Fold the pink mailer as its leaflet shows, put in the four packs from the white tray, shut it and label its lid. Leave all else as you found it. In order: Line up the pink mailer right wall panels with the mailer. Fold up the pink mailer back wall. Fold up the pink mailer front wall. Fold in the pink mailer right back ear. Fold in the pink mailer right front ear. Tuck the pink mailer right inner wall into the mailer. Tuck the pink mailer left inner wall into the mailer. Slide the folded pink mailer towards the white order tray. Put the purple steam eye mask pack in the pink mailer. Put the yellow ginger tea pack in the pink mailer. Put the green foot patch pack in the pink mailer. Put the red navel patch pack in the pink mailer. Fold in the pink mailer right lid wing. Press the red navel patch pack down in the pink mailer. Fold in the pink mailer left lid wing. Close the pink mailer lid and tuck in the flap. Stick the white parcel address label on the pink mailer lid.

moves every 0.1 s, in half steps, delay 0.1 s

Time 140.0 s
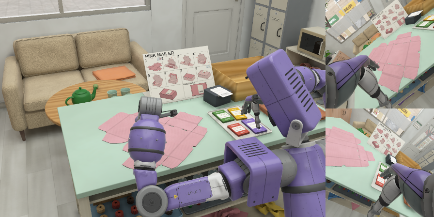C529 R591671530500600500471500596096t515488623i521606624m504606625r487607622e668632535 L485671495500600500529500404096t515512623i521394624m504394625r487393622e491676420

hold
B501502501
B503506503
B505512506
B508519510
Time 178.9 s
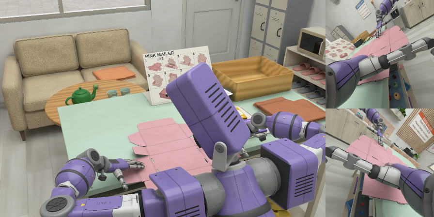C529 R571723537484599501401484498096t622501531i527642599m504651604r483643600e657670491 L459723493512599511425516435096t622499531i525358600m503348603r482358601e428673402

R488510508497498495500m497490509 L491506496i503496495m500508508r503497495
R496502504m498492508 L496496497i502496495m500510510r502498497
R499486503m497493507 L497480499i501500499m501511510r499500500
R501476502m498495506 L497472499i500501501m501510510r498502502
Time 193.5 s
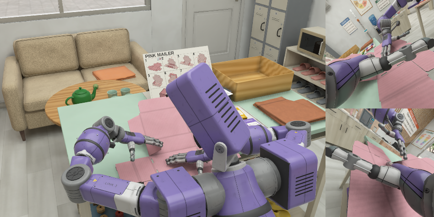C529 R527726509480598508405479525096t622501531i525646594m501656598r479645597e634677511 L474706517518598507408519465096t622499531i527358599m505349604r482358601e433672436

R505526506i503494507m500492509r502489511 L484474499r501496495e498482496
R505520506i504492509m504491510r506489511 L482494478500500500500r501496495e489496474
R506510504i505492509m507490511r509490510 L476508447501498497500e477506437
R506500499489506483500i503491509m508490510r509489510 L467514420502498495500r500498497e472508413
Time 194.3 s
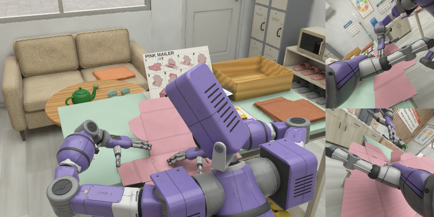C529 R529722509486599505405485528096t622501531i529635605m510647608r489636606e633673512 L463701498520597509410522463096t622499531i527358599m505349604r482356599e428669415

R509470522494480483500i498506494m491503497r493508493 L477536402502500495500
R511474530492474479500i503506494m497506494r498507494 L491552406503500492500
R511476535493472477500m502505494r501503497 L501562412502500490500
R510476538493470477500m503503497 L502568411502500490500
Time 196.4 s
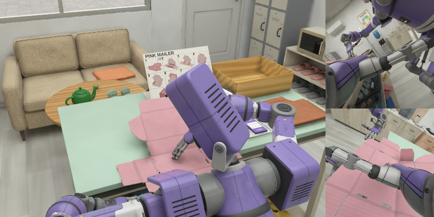C529 R537712524526597495406524477096t622501531i526641599m504651604r482643600e618662518 L469739458540590515416543467096t622499531i527358599m505349604r482355598e431670383

R502536499m500497503 L581500527502500495500
R500540500m499494507r501499500 L576502527
R501540497499498489500m497490510r500499500e487504505 L563502522501500497500
R501538497m495490511r499497503 L545500518501500497500
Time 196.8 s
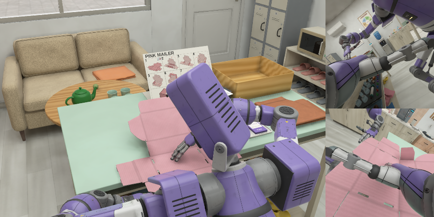C529 R537715525520598495404518478096t622501531i527641599m507656598r484645597e621665518 L486739463542589517417545467096t622499531i527358599m505349604r482355597e430674388

R503536496m493489512r498494507 L526486507502498495500r500498498
Ri499500500m491489511r497493508 L514466497502494495500
Rm489489511r496492508 L500446496499492503500r500499499
R501530497i499500501m489489511r496491509 L492432502496496513500r500499499
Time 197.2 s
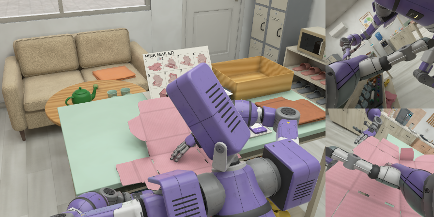C529 R536717525516599496404514477096t622501531i526642599m505656597r483645597e622666517 L493736465544588518419548466096t622499531i527358599m505349604r482354597e430674388

Ri501499501m490492509r498491509 L485424514494500519500r501497495
Rm491494507r500492508 L482426527491502518500r501496495
Ri502499501m493495506r502492508 L480438544495500512500r501496495
Ri503499501m496494507r504493508 L477456561498500505500r499496495e488504547
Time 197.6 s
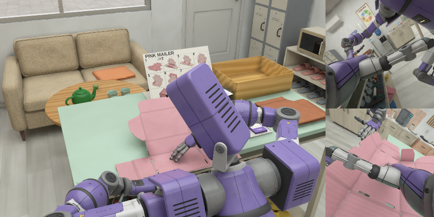C529 R536717524515599496404514477096t622501531i526641599m502656598r480644598e622666517 L491722466533593514415536463096t622499531i527358599m505349604r484356599e431670386

Rm498494508r507493508 L473476572r496496495e489506562
Rm500493509r508492509 L472494577r492497495
Ri500498501m501492510r509489511 L475514571r489497495
Ri498498501m500489512 L477526561r489497495
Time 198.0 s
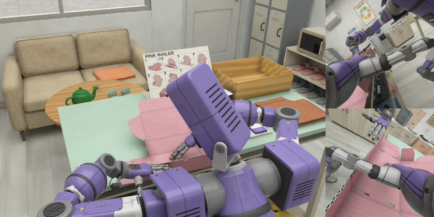C529 R536717525516599496404514478096t622501531i528642599m504658597r483646597e622666517 L486716479531594513413534463096t622499531i527358599m505349604r486353596e428671397

Ri495498502m498489512r506490510 L484524539r489497495
Ri494499502m496489512r503490510 L490514521r490498495
Ri494497504m494489512r501490510 Lr492500498
Rm492489512r499490510 Lr496500499
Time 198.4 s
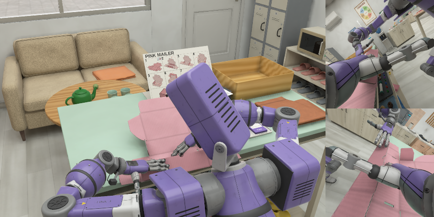C529 R536717525516599496403514478096t622501531i525641600m506657598r485645598e622666517 L483719487531594514413534464096t622499531i527358599m505349604r479350591e428674405

Ri498499502m492489512r499489510 Lr499499498
Ri502500500m492489511r499490510 Lr503498497
R505532497i505501499m493489512r501489510 Lr506497496
Ri508501498m495489512r502489510 Lr506497496
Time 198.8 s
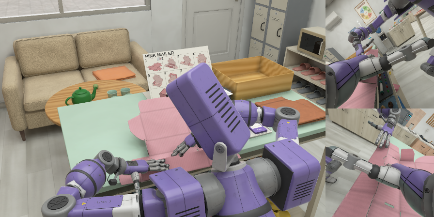C529 R536716525515599496404514477096t622501531i523640601m503656598r481644598e622666517 L483719487531594514413534464096t622499531i527358599m505349604r481351592e428674405

Ri509502497m496489512r504489510 Lr502499499
Ri505501498m498489512r506490510 Lr496503505
Ri498500500m499489512r507491509 Lr490508511
Ri495499501m500489512r507491509 Lr490510513
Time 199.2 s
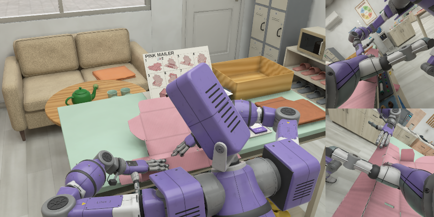C529 R536716525515599496404514477096t622501531i532642598m503656598r482644598e622666517 L483719487531594514414534463096t622499531i527358599m505349604r488348588e428674404

Ri495499501r507490510 L497504504r490510512
Rm498489512r505489510 L497504504r491511512
Rm497489512 Lr494510510
Rm495489512r502489510 Lr497506507
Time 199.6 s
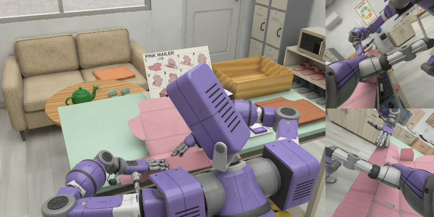C529 R536717525515599496403514478096t622501531i527641599m506656598r484644598e622666517 L483719487531594514413535464096t622499531i527358599m505349604r479353596e428674405

Rm494489512r501489510 Lr501503503
Rm493489512r500490510 Lr504502502
Rm493489512r500491509 Lr506497497
Rm493489512 Lr506496494
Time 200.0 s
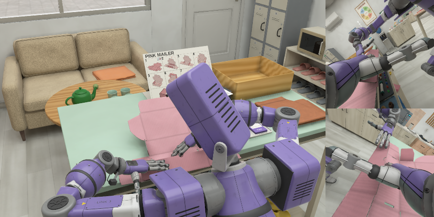C529 R536716525515599496404514478096t622501531i527641599m504656598r483644598e622666517 L483719487532594515414535464096t622499531i527358599m505349604r481355597e428674405

Rm494489512 L503496487
Rm495489512r502491509 L510480466r498496495
Rm496489512r503491509 L518478446r492497495
Rm497489512r504491509 L522488437r489497495
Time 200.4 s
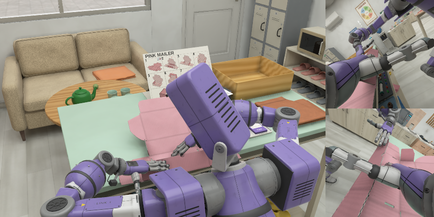C529 R536717525515599496404514477096t622501531i527641599m503657598r481644598e622666517 L484717484531594514414534463096t622499531i527358599m505349604r488352593e428673401

Rm498489512r505491509 L522504437r489497495
Rm498489512r506491509 L519514444r490498495
Rm498489512 L513516460r498501501
Rr505490510 Lr506505508
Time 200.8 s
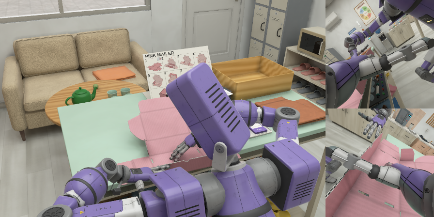C529 R536717525515599496404514478096t622501531i527641599m505657598r483644598e622666517 L489717471531594514414534463096t622499531i527358599m505349604r475349588e430670389

Rr504490510 Lr509507510
Rm496489512r503490510
Rm495489512r502489511 Lr503504504
Rm494489512r501489511
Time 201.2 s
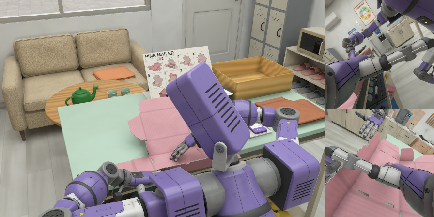C529 R536717525515599496403514478096t622501531i527641599m505657598r484645598e622666517 L490718469531594514414534463096t622499531i527358599m505349604r482356598e430669388

Rm494489512r501489511
Rm494489512r501490510 L497502504
Rm494489512r501490510
Rr501490509
Rm495489512r502491509
Rm496489512r503491509
Rm497489512r504489510 L493502499
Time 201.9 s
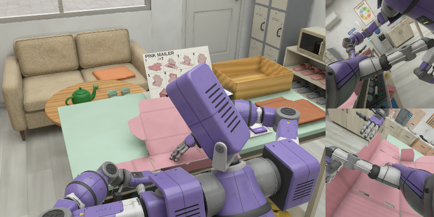C529 R536716525515599496404514477096t622501531i527641599m503656598r482644598e622666517 L490718469531594514414534463096t622499531i527358599m505349604r483358600e430669388

Rm498489512r505489510 L476500496
L453498490499500503500
Rm498489512r505490510 L423496481498502505500
Rr504491509 L402496473496502506500
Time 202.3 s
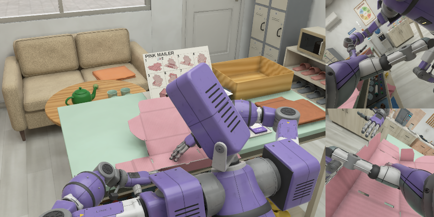C529 R536717525515599496404514478096t622501531i527641599m505656598r483644598e622666517 L485718468531594514413533463096t622499531i527358599m505349604r483358600e431668385

Rm497489512 L392494472496502506500
Rm496489512r502491509 L403498477496502509500
Rm495489512 L441510503492506515500
Rr501490510 L481516530491508518500
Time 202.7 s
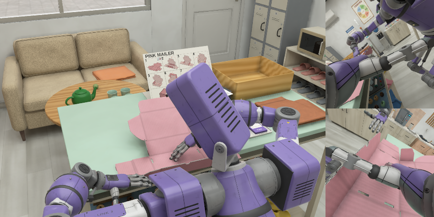C529 R536717525515599496403514478096t622501531i527641599m505656598r483644598e622666517 L465716462526596512411529463096t622499531i527358599m505349604r483358600e433665379

Rm495489512r501490510 L510506551493506513500
Rr501489510 L521492563
Rm495489512r501489511 L520482575e484510571
L517476583r499499500e488506578
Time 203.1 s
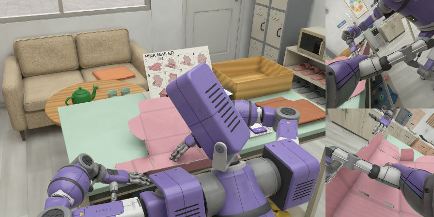C529 R536716525515599496404514478096t622501531i527641599m504656598r482644598e622666517 L464717470518598506408519466096t622499531i527358599m505349604r483358600e430669390

Rr503489510 L523476585501498502500r498500501e492508578
Rm496489512r503490510 L536484580r496499499e497510578
Rm497489512r504490510 L550492573r497499499
Rr504489510 L558500558m497498497r500499499
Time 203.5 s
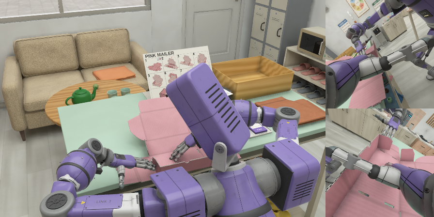C529 R536716525515599496404514477096t622501531i527641599m504656598r482644598e622666517 L469713487518598506408519465096t622499531i527358599m506350606r482358601e428671406

Rm498489512r505490510 L564516530m497497496r502500500
Rr504490510 L563526504i499500500m499499499r502499499
Rm497489512r504489510 L542524495m501500501r501500500
Rm496489512r503490510 L516512496i500501501m502501502
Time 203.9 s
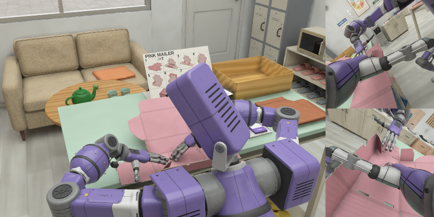C529 R536716525515599496404514478096t622501531i527641599m505656598r483644598e622666517 L483715494517598506408519465096t622499531i526358599m502348602r482357600e428673416

Rr502490509 L504506498r500500499
Rm495489512r502489510 Li502501502r500500499
Rr501489510 Lr500501500
Rm494489512 Li503501501r500500501
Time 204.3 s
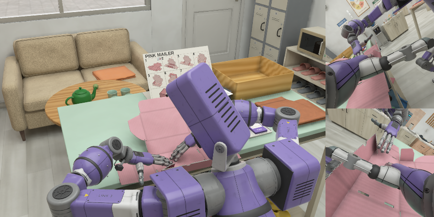C529 R536716525515599496404514478096t622501531i527641599m505656598r483644598e622666517 L485716493518598507408519465096t622499531i526358599m504349604r483357599e428674416

Rr501490510 Li503499499
Li502496495
Rr502490509 Li500496495r500499499
Rm496489512r502489510 Li498496495r500498497
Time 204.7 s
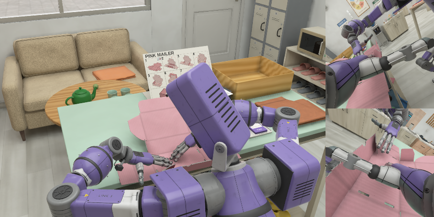C529 R536716525515599496404514477096t622501531i527641599m504657598r482644598e622666517 L485716493518598507408519465096t622499531i528357598m504349604r483357600e428674416

Rr503489510 Li497496494
Rm497489512r504491509 L496492500i497496494r500498497
Rm498489512r504492508 L490462494i499496494r500496495
Rr504493508 L486434489i502496495e496474484
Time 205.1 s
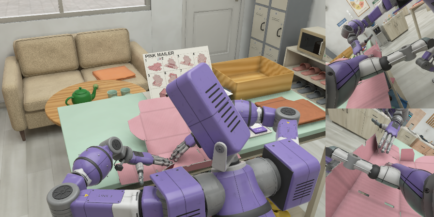C529 R536717525515599496404514477096t622501531i527641599m504657598r482644598e622666517 L485716493518598507408519465096t622499531i524354594m504349604r483357600e428673415

Rr504494507 L484416490498500501500i505497495e497466490
Rr503493508 L497422504492500502500i504500500
Rm497489512r503490510 L526438538482498505500i501506508r500499498
Rr502490510 L550460569472494507500i498507509
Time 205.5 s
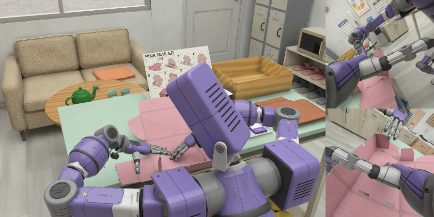C529 R536717525516599496404514478096t622501531i527641599m505657598r483645598e622665517 L483700491517598505408518465096t622499531i528351590m504349604r483354597e428668415

Rm496489512r502492509 L562468583469492509500e538468633
Rr501492508 L558472576471494508500r499497496e546462618
Rm495489512r501494506 L545478558479496506500i500501501
Rr499501498 L528488537488496504500
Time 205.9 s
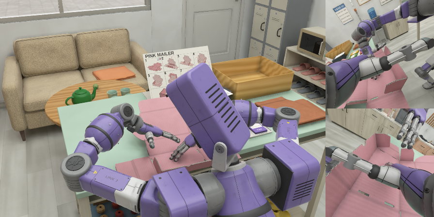C529 R536717525515599496404514478096t622501531i527641599m505657598r483645598e622666517 L494692505512598485409504459096t622499531i526358599m504349604r483356599e435661440

Rm495489512r499504495 L512496519495498503500r500498497
Rr499504495
Ri500500501m496489512r499504495 L497502504
Ri499497504m496489512r500504495
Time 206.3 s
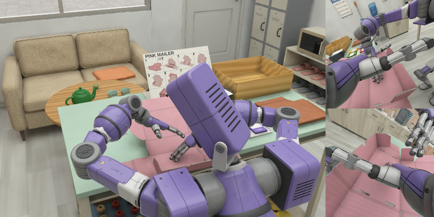C529 R536717525516599496404515478096t622501531i526642598m504658596r482647595e622666517 L498690509510597479410500457096t622499531i526359599m504349604r483355598e439659447

Ri499496505m497489512r500503495 Li499505505m500507506r501501501
Ri500494506m497489512r501501499 Li498504505m499512511r502509510
Ri500494507m498489512r501495507 Li497506506m499512510r503511511
Ri500493507m499489512r501492510 Li498511509m499513509r501511510
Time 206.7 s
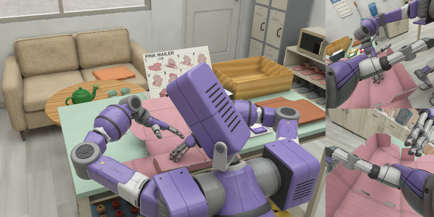C529 R536717525516599495404515477096t622501531i526642599m504658595r482651589e622666517 L498690509510597479410500457096t622499531i526362603m504355610r484360604e439659447

Ri500494505m499490511r500495507 Li499512509m499513508r500512509
Ri500499501m500492510r500494506 Li500512508m500514508r500513509
Ri500499501m500494508r500493508 Li499513507m500514507r500513508
Rm500496506 Li499513507m500515506r501511506
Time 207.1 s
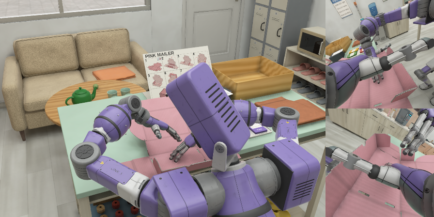C529 R536717525516599495404515477096t622501531i527641599m504657596r483647595e622666517 L498690509510597479410500457096t622499531i524375613m503372622r485376617e439659447

Ri499498501m500496506r499489511 Li499513506m500515505
Rr499489511 Li499514505m500515504
Ri499497502m499495508r498489511 Li499514504m500515503r500502501
Ri498497503m499493509r498489511 Li499514503m500514502r500502501
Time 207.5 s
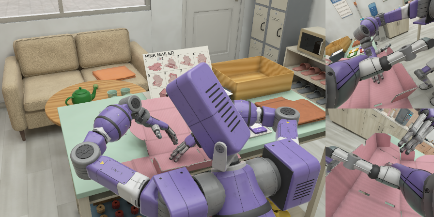C529 R536717525516599495404515478096t622501531i527642598m504658595r483647595e622666517 L498690509510597479410500457092t622499531i522392621m503391629r486387623e439659447

Ri498496505m499490512r498489511 Li499514502m500511501r500501500
Rm499490512 L496506502i500514501m500508499r500499499
Ri499496505m500489512r498490510 L499518503i500513501m500505499r499497498
Ri499496505m500489512r499491509 L499536503i500509501m500505499r499494497
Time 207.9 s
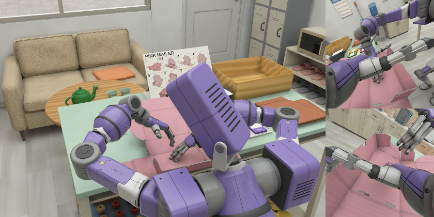C529 R536717525516599496404514477096t622501531i526641600m504658597r482646596e622666517 L498690509510597479410500457075t622499531i521411625m503407631r486391624e439659447

Ri500497504m501489512r500493508 L499560503m500505498
Ri501498503m501489512 L499574503r500494497
Ri501500499r501494507 L501580502m500504498e496532496
Ri501504495m501489512r501493508 L501570502m501504498e497524495
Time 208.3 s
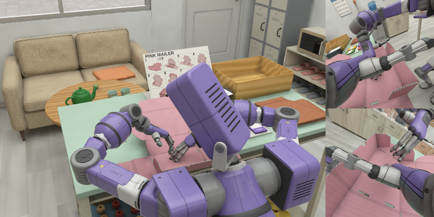C529 R536717525516599495404514477096t622501531i526640601m504657597r482645597e622666517 L498701509510597479410500457067t622499531i521419626m503414628r486389624e438665447

Rr501491509 L500558500m501505498
Ri500504495m500489512r500489511 L504556498m500504498r497495498
Ri500504495m500490512r499489511 L505556497m500502499
R498520496i499504495m499490512r498489511 L508552498488504508500
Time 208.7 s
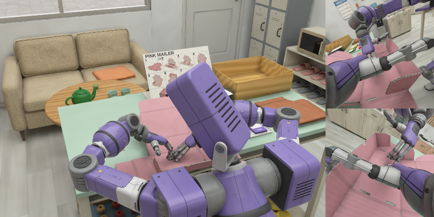C529 R537717525516599495403514478096t622501531i527644597m505659595r483648594e623666517 L497708510514598485411506455065t622499531i521419626m504419626r492385622e437669444

R496506496i499504494r498489511
R496484496i499501498m498490512r497489511
R496454496i500498502m499490512r497490511
R502430499503498483500m501492510r499492508 Lr491504503
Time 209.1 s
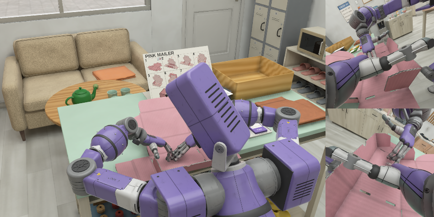C529 R537716524518598494404517478096t622501531i526646594m503657597r481645596e622665517 L497710510517598487411509455065t622499531i521419626m505419625r495380618e436671442

R524430508503500492500i501500500m502494506r502497504 Lr497504502
R552444514502504504500m501499500r503503498 Lm499498503r499503501
R581466522503506514500m501502497r502504496e586498461 L500514496m499498503r500503501
R598480527503508519500r501504496e603508446 Lr500505502
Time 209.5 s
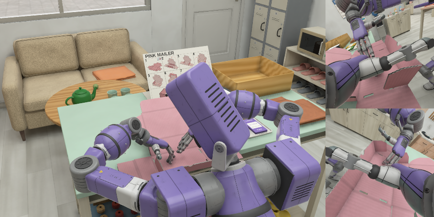C529 R542703526521598495404519479096t622501531i526643598m505647609r482639604e625660515 L498713510513598482410504456063t622499531i521420626m504422623r486386622e438670445

R608486528502510521500i500501499m500502498e605516434 Lr501507502
R608486528502510521500e597514426 Lr501508503
R608486528502510521500 Lm500497503r500509503
R607486529503510523500 Lm501496503r500512503
